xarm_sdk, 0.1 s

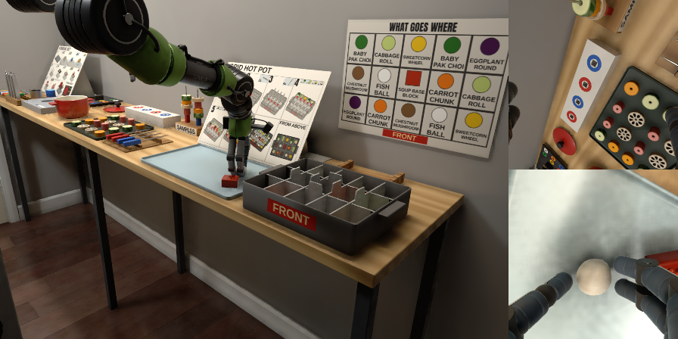R 488 -233 30, 0 0 -100, -97 -26 0, 37, tips 0 -27 145, 12 26 147, -12 27 147. L 706 293 252, 53 10 -84, -84 -5 -54, 126, tips 0 75 145, 12 -74 147, -12 -74 147. Base. Camera -323 -709 369, 83 44 -35, 48 -88 1
right.set_servo_cartesian([487.7, -232.7, 29.9, -180.0, 0.0, -75.2])
right.set_gripper_position(247)
right.move_thumb(0.0, -27.4, 145.2)
right.move_index(11.5, 26.1, 146.8)
right.move_middle(-11.5, 26.6, 146.7)
left.set_servo_cartesian([705.6, 293.3, 251.9, -147.4, 3.4, -84.7])
left.set_gripper_position(850)
left.move_thumb(0.0, 75.2, 145.4)
left.move_index(11.5, -74.1, 146.5)
left.move_middle(-11.5, -74.1, 146.5)
base.move(0.0, 0.0, 0.0)

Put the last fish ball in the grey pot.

right.set_servo_cartesian([487.3, -232.7, 26.1, -179.8, -0.1, -75.2])
right.set_gripper_position(192)
right.move_thumb(0.0, -23.4, 145.2)
right.move_index(11.5, 20.2, 146.8)
right.move_middle(-11.5, 21.7, 146.7)
left.set_servo_cartesian([705.3, 293.3, 252.2, -147.3, 3.4, -84.7])
base.move(0.0, -0.1, 0.0)
